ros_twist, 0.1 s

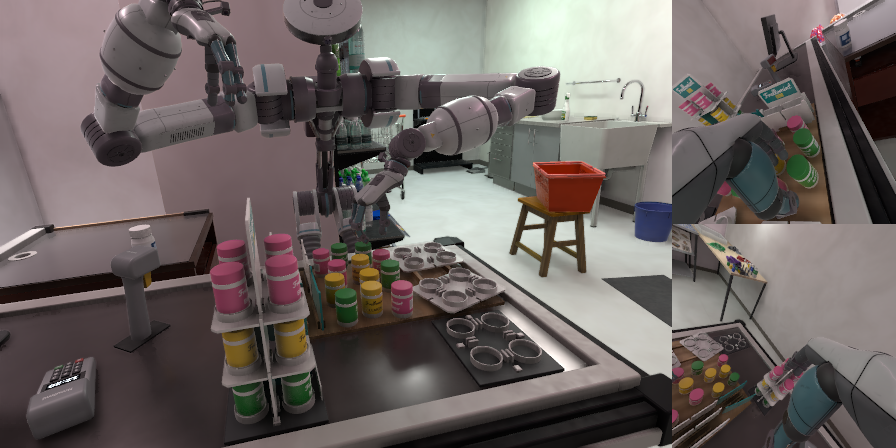R 599 -302 488, 0 0 -100, 91 41 0, 119, tips 21 -14 152, 30 130 154, 6 130 155. L 479 27 113, 0 0 -100, -41 91 0, 54, tips 21 -21 153, 30 -95 155, 6 -95 154. Camera 1427 -241 469, -93 17 -31, 20 98 -7

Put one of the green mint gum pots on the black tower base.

right_twist: {linear: {x: 0.000, y: 0.000, z: 0.000}, angular: {x: 0.00, y: 0.00, z: 0.00}}
right_gripper: {position: 0.119}
right_thumb: {thumb_x: 0.000, thumb_y: 0.000, thumb_z: 0.000}
right_index: {index_x: 0.000, index_y: 0.000, index_z: 0.000}
right_middle: {middle_x: 0.000, middle_y: 0.000, middle_z: 0.000}
left_twist: {linear: {x: -0.022, y: -0.062, z: 0.023}, angular: {x: 0.03, y: 0.04, z: 0.42}}
left_gripper: {position: 0.054}
left_thumb: {thumb_x: 0.000, thumb_y: 0.000, thumb_z: 0.000}
left_index: {index_x: 0.000, index_y: 0.000, index_z: 0.000}
left_middle: {middle_x: 0.000, middle_y: 0.000, middle_z: 0.000}
